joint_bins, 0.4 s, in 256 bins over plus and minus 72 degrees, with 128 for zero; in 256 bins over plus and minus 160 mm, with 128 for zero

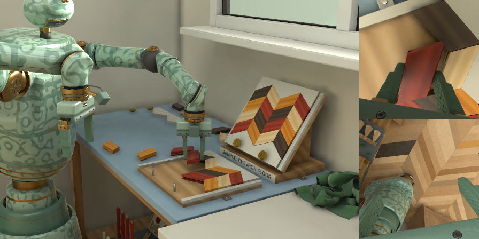R joints -4 115 21 118 142 -97 64, 417 -382 215, 0 0 -100, 0 -100 0, 110. L joints 105 2 -111 54 131 -89 1, 612 27 58, -1 -1 -100, 96 27 -1, 43. Torso joints 233. Base. Camera 983 -1420 628, -27 92 -29, 96 28 0

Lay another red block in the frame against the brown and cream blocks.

128 128 128 128 128 128 128 255 128 127 128 127 128 128 129 69 128 128 128 128
